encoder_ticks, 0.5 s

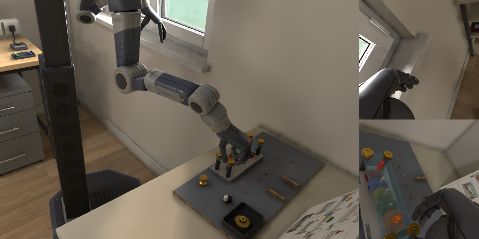R joints 70 13 -4 81 25 -66 -43, 324 -568 93, 0 0 -100, 89 -46 0, 22, tips 14 28 124, 24 65 125, 6 65 125, -10 41 61, -21 39 54. L joints -91 -39 77 137 34 -93 19, 315 178 252, -16 6 -98, -92 34 17, 96, tips 15 12 123, 21 -106 124, 4 -106 125, -13 -107 122, -28 -104 102. Torso joints 733. Base. Camera -163 -1142 671, 39 76 -53, 91 -41 8
2847,2199,2001,2973,2334,1296,1560,22,14,28,124,24,65,125,6,65,125,-10,41,61,-21,39,54,1007,1609,2926,3603,2434,991,2268,96,15,12,123,21,-106,124,4,-106,125,-13,-107,122,-28,-104,102,733,0,0,2048

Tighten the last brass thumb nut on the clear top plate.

2897,2322,1988,2812,2484,1113,1165,24,14,27,124,24,65,125,6,67,125,-10,41,64,-21,39,58,1009,1609,2925,3604,2434,991,2268,96,15,12,123,21,-106,124,4,-106,125,-13,-107,122,-28,-104,102,733,0,0,2048
